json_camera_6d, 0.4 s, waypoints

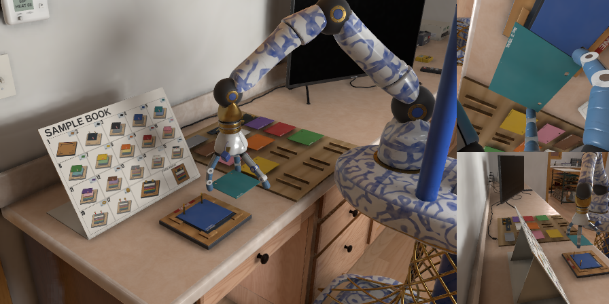R 13 77 1285, 5 90 43, -78 -23 59, 142, tips 0 -112 126, 61 31 149, -62 32 149. Base. Camera 1492, 1 -89 -45
{"arm": {"position": [0.013, 0.077, 1.285], "rotation": [-0.629, 0.362, -0.688, -0.775, -0.230, 0.588], "gripper": 0.142, "thumb": [0.000, -0.112, 0.126], "index": [0.061, 0.031, 0.149], "middle": [-0.062, 0.032, 0.149]}, "base": [0.000, 0.000, 0.000]}

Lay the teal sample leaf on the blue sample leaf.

{"arm": {"position": [-0.055, 0.106, 1.236], "rotation": [-0.630, 0.356, -0.690, -0.775, -0.225, 0.591], "gripper": 0.135, "thumb": [0.000, -0.112, 0.127], "index": [0.046, 0.029, 0.151], "middle": [-0.047, 0.030, 0.151]}, "base": [0.000, 0.000, 0.000]}
